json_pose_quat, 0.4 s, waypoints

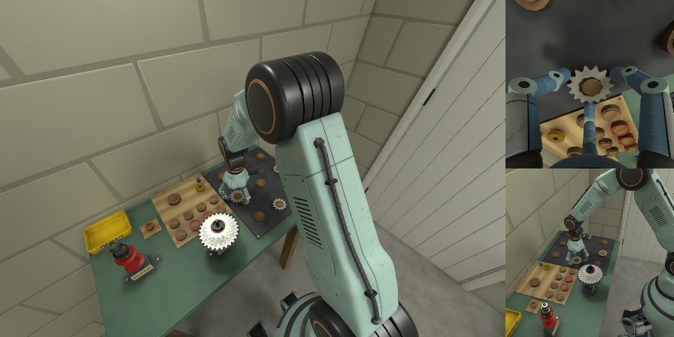R 453 -56 23, 0 0 -100, -60 80 0, 61, tips 0 -37 147, 34 19 147, -35 20 147. Base. Camera 40 163 645, 57 -40 -71, -58 -82 0
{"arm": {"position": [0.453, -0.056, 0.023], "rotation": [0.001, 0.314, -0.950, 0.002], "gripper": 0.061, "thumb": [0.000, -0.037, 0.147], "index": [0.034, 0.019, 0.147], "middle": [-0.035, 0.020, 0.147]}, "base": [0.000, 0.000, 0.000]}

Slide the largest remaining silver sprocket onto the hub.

{"arm": {"position": [0.388, 0.011, 0.131], "rotation": [-0.011, 0.377, -0.926, -0.020], "gripper": 0.046, "thumb": [0.000, -0.034, 0.146], "index": [0.029, 0.017, 0.146], "middle": [-0.031, 0.017, 0.147]}}
